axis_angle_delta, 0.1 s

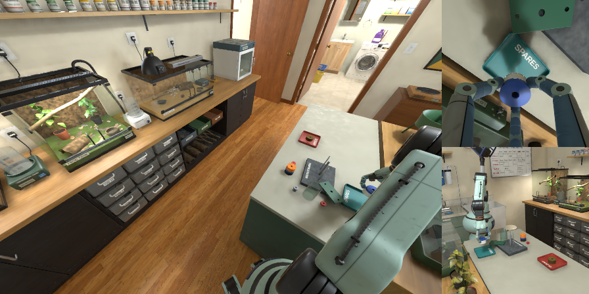R 87 -625 107, 0 0 -100, 66 -75 0, 43, tips 0 -30 146, 25 15 146, -25 15 146. Base. Camera 47 176 739, 66 -29 -69, -41 -91 0

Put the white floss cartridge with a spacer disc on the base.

position: 3.5 1.1 3.1; rotation: 0.01 0.02 -1.00 18.0; gripper: 2.9; thumb: 0.0 1.0 -0.3; index: -1.3 -0.7 -0.5; middle: 1.1 -0.7 -0.5
base: 0.0 0.0 0.0
